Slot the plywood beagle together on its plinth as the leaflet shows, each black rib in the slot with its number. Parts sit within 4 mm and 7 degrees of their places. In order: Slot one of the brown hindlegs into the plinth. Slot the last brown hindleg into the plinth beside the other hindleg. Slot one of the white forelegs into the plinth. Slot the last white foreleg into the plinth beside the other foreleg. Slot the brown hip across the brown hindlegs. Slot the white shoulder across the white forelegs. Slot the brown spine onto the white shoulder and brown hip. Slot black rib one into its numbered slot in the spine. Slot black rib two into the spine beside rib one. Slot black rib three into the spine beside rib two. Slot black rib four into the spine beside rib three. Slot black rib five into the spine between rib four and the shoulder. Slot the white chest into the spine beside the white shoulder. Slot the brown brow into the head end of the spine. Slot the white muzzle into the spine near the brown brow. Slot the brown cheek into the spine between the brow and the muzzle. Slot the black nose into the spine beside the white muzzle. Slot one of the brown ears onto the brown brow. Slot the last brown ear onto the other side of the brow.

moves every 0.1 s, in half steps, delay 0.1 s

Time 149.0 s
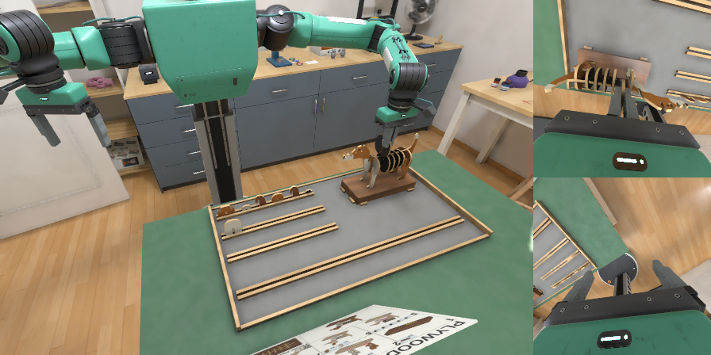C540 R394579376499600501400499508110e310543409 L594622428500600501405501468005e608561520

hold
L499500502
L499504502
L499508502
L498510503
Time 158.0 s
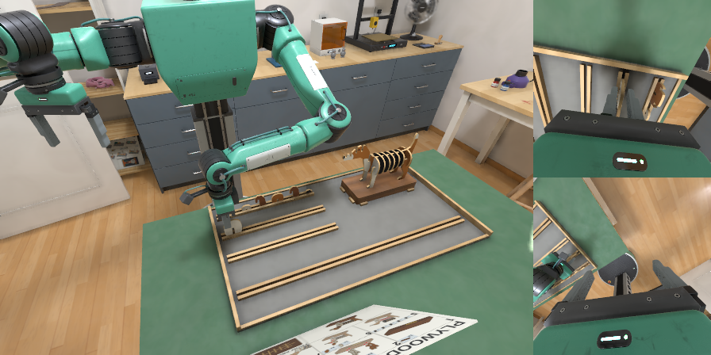C540 R394579376499600501400499508110e310543409 L465658381500600500468500595017e546598429

hold
hold
L502498501498500499482
hold
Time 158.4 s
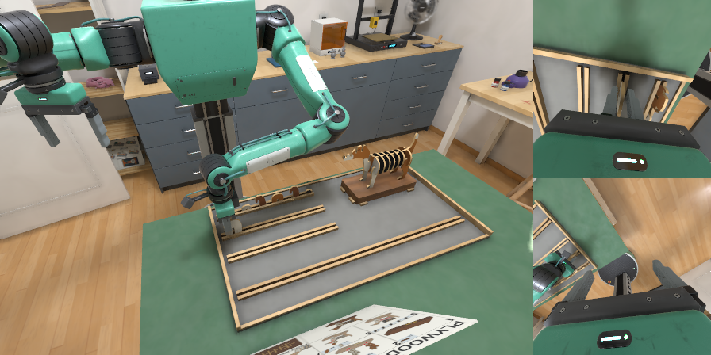C540 R394579376499600501400499508110e310543409 L465660381500600500468500595017e546599429

hold
hold
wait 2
L500482503
L505464504
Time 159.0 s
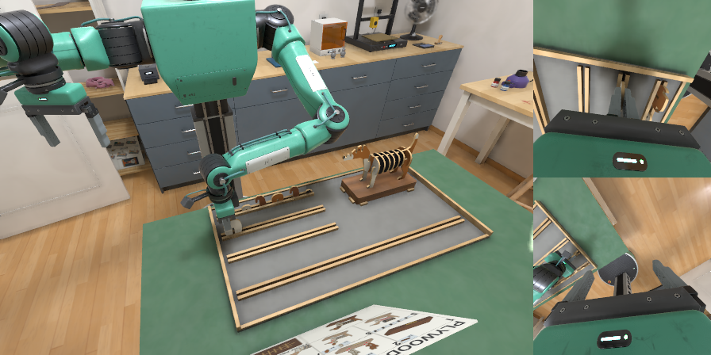C540 R394579376499600501400499508110e310543409 L465661381501600500468501595005e545599429

L517450508500498500500
L532442515502494501500
L558434523500486500500
L581430533500480500500
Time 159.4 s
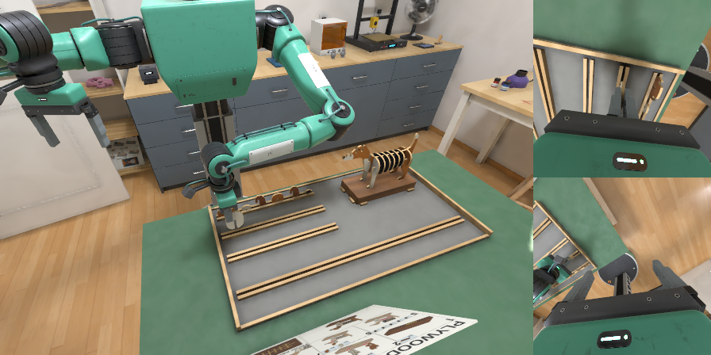C540 R394579376500600501400499508110e310543409 L470649383501600500464501593005e554594430

L594430539500472500500
L600430541500464500500
L603432541502458501500e580468553
L603434541503454500500
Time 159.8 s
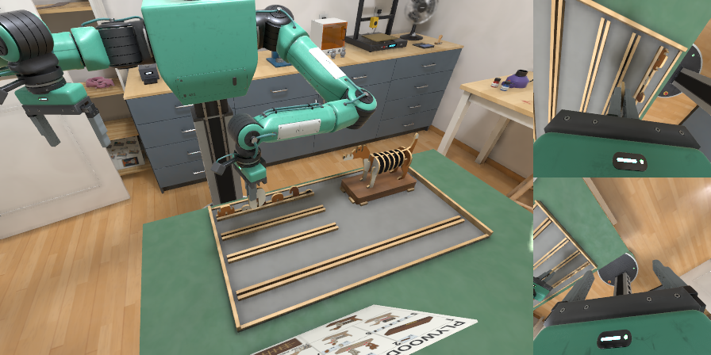C540 R394579376499600501400499508110e310543409 L488635390500600499447501585005e568590438

L604436542501452498500
L604440542501452498500e579444565
L606440541502452501500e578436572
L607442542502452501500e569452583
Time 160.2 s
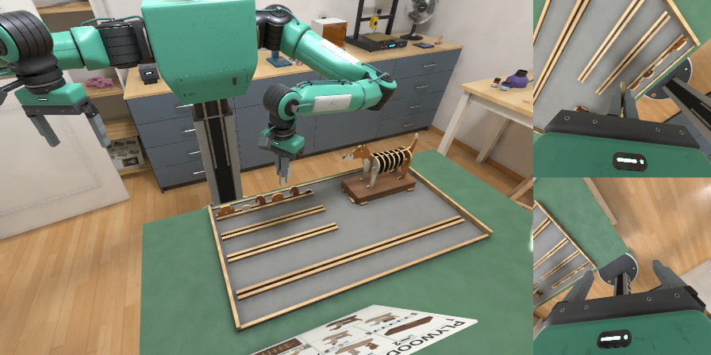C540 R394579376499600501400499508110e310543409 L511622398501600499421501561005e586581452

L609446543501450498500e560458586
L609448543501450498500e552462589
L610450544500452500500e545464597
L612456545502452501500e537466598
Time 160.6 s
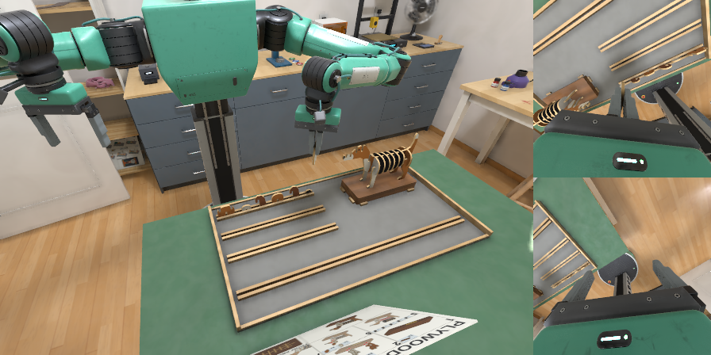C540 R394579376499600501400499508110e310543409 L535609407501600500404501527005e600571472

L613464544502452501500e530464598
L614472542501454498500e524466598
L616484544501460498500e517468598
L613498544500466500500
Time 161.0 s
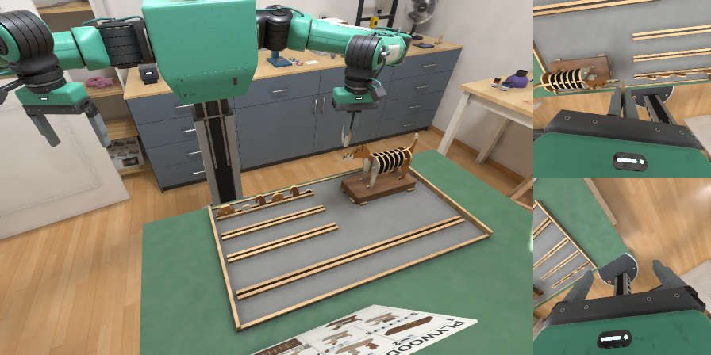C540 R394579376499600501400499508110e310543409 L564601417500600501401500487005e608561500

L595522537500474500500
L575542531500480497500
L542548518500488497500
L515542507500494500500
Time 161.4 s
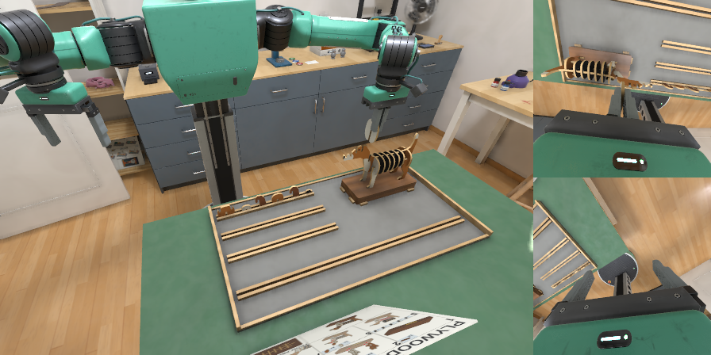C540 R395579376499600501400499508110e310543409 L583608424500600501405501469005e608558514

L503528502
L499514502
hold
hold
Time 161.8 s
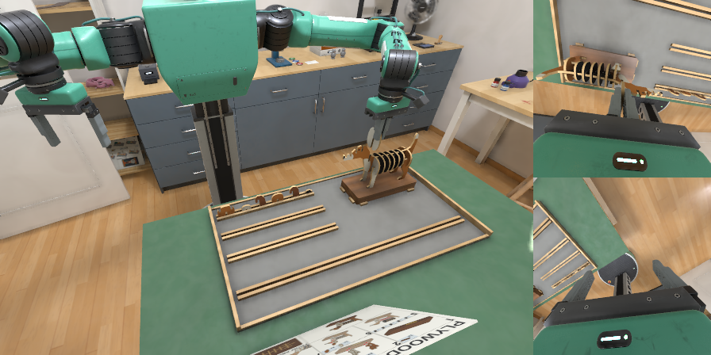C540 R394579376499600501400499508110e310543409 L584613425500600501405500468005e608559515

hold
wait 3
L497498500
hold
hold
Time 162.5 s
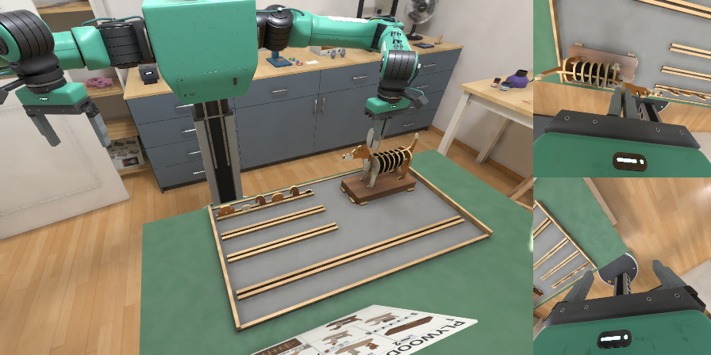C540 R394579376499600501400499508110e310543409 L584613424500600501405500468005e608559514

hold
L499502502
L498506503
L498508503
L499508502
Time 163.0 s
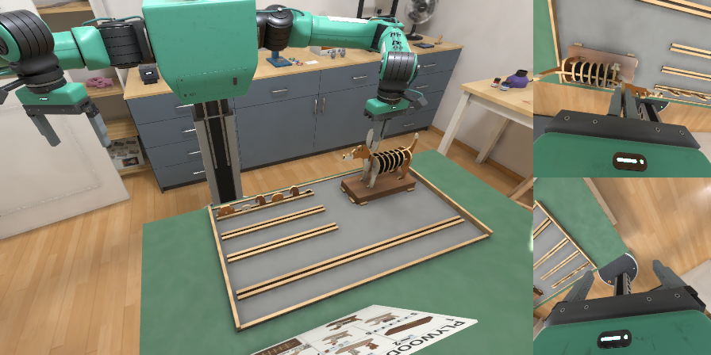C540 R394579376499600501400499508110e310543409 L584615424500600501405500468005e608559514

L499510502
L499510502
L500508503
L500508503
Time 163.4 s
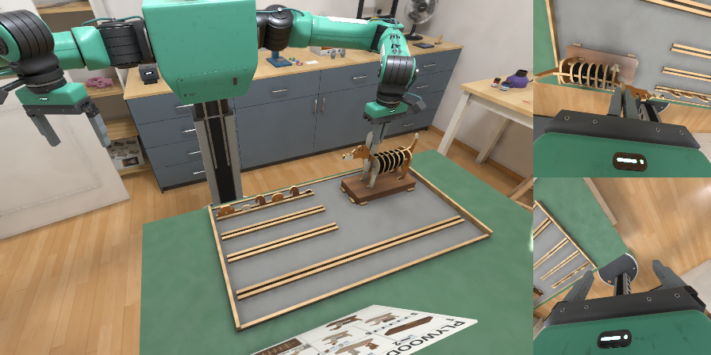C540 R394579376499600501400499508110e310543409 L584617424500600501405500468005e608560514

L499510502
L499508502
L499508502
L499508502
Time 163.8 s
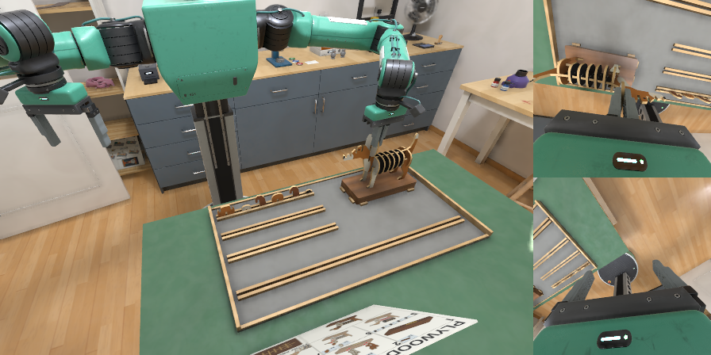C540 R394579376499600501400499508110e310543409 L584619424500600501405500468005e608560514

L499508502
L500508503
L500508503
L499508502
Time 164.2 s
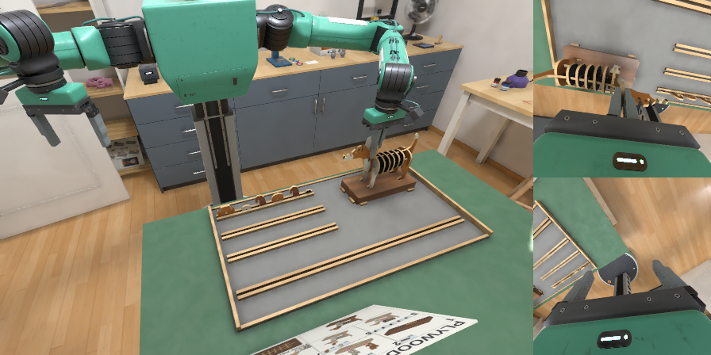C540 R394579376499600501400499508110e310543409 L584622425500600501405500468005e608561514

L499510502
L499510502
L499508502
L499508502
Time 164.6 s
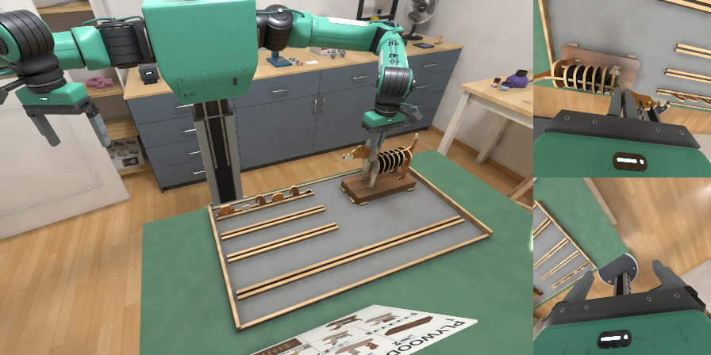C540 R394579376499600501400499508110e310543409 L584624424500600501405500468005e608562514

L499508502
L498508503
L498508503
L499508502
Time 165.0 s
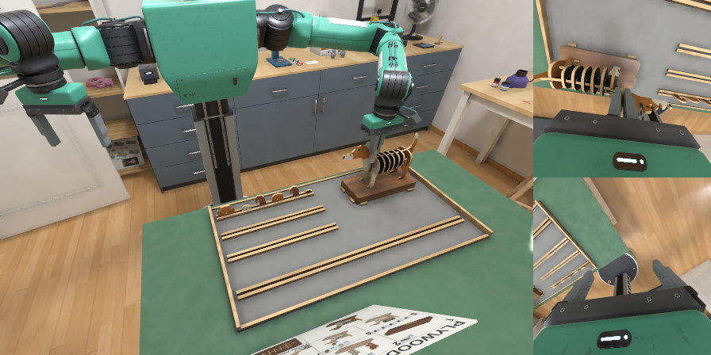C540 R394579376499600501400499508110e310543409 L584626425500600501405500468005e608562514

L499508502
L499510502
L499510502
L499508502
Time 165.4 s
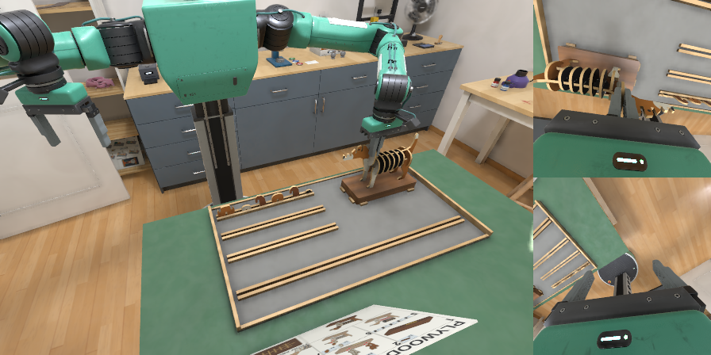C540 R394579376499600501400499508110e310543409 L584628424500600501405500468005e608563514

L499508502
L499508502
L500508503
L500508503
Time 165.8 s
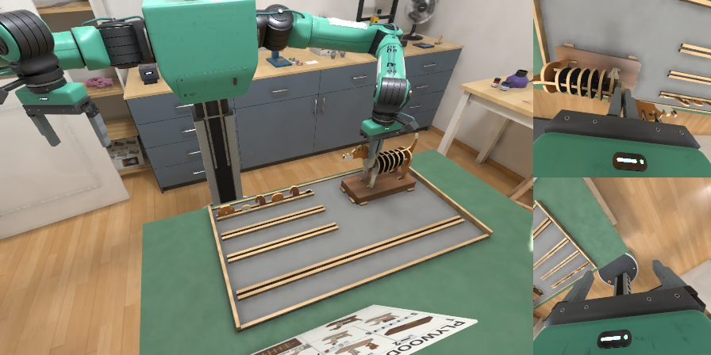C540 R394579376499600501400499508110e310543409 L584631424500600501405500468005e608563514

L499508502
L499508502
L499508502
L499510502
